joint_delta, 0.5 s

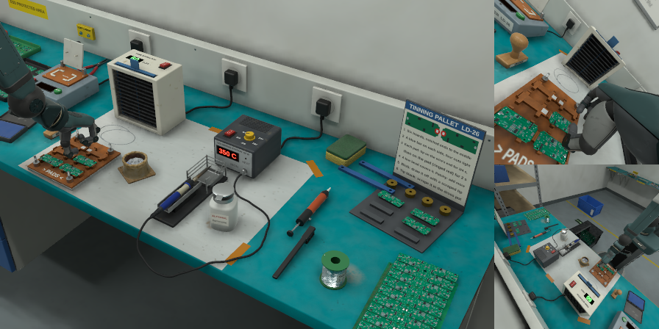R joints -14 29 134 -22 -2, 498 126 53, 4 -1 -100, 96 27 3, 14, tips 18 26 106, 18 66 107, 6 44 70. Torso joints 573. Base. Camera 117 -1098 917, 47 65 -60, 82 -58 0

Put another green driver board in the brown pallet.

R522318490692486501t500499500i499502501m500500504 B500500500
